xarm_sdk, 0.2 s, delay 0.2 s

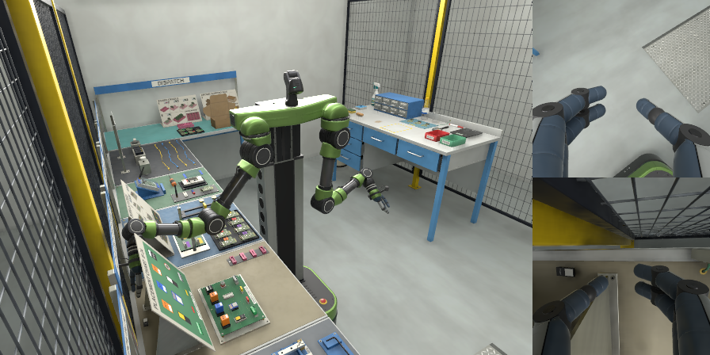R 293 -850 927, 19 -20 -96, -98 -7 -18, 30, tips 0 -24 145, 12 23 146, -12 23 146. L 169 552 809, 33 51 -79, 78 -62 -6, 35, tips 0 26 146, 12 -25 147, -12 -25 146. Base. Camera 1425 -790 1866, -82 37 -43, 43 90 -5
right.set_servo_cartesian([292.8, -850.3, 926.6, -169.5, -12.0, -87.9])
right.set_gripper_position(199)
right.move_thumb(0.0, -24.0, 145.5)
right.move_index(11.5, 22.7, 146.3)
right.move_middle(-11.5, 22.7, 146.3)
left.set_servo_cartesian([168.5, 552.4, 808.6, -175.5, -37.1, 49.1])
left.set_gripper_position(233)
left.move_thumb(0.0, 26.4, 145.6)
left.move_index(11.5, -25.3, 146.6)
left.move_middle(-11.5, -25.3, 146.3)
base.move(0.0, 0.0, 0.0)

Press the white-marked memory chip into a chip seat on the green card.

right.set_servo_cartesian([293.8, -850.9, 926.8, -169.1, -12.0, -88.2])
right.set_gripper_position(234)
right.move_thumb(0.0, -28.6, 145.5)
right.move_index(11.5, 27.4, 146.4)
right.move_middle(-11.5, 27.4, 146.4)
left.set_gripper_position(235)
left.move_thumb(0.0, 26.4, 145.0)
left.move_index(11.5, -25.8, 146.3)
left.move_middle(-11.5, -25.4, 146.1)
